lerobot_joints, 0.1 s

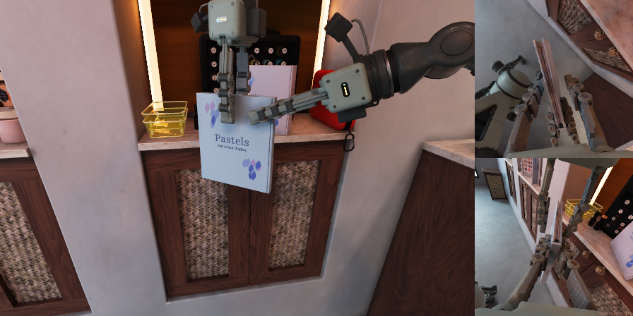R joints -37 110 56 121 -52 29 -17, 541 -119 109, 53 76 -38, 82 -57 0, 13. L joints 134 -7 -119 47 -37 99 102, 572 -78 112, 0 0 -100, 82 -58 0, 45. Torso joints 224. Camera 160 -15 195, 91 -15 -39, -16 -99 0
{"right_j1.pos": -36.6, "right_j2.pos": 109.8, "right_j3.pos": 55.7, "right_j4.pos": 121.1, "right_j5.pos": -52.0, "right_j6.pos": 29.5, "right_j7.pos": -16.5, "right_grip.pos": 11, "left_j1.pos": 133.7, "left_j2.pos": -6.8, "left_j3.pos": -119.1, "left_j4.pos": 47.3, "left_j5.pos": -36.9, "left_j6.pos": 99.0, "left_j7.pos": 101.5, "left_grip.pos": 39, "t1.pos": 223.7}

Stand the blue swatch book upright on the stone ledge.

{"right_j1.pos": -36.6, "right_j2.pos": 109.6, "right_j3.pos": 55.7, "right_j4.pos": 121.2, "right_j5.pos": -52.0, "right_j6.pos": 29.3, "right_j7.pos": -16.6, "right_grip.pos": 0, "left_j1.pos": 133.9, "left_j2.pos": -7.5, "left_j3.pos": -118.8, "left_j4.pos": 45.3, "left_j5.pos": -36.9, "left_j6.pos": 100.5, "left_j7.pos": 100.9, "left_grip.pos": 39, "t1.pos": 223.9}
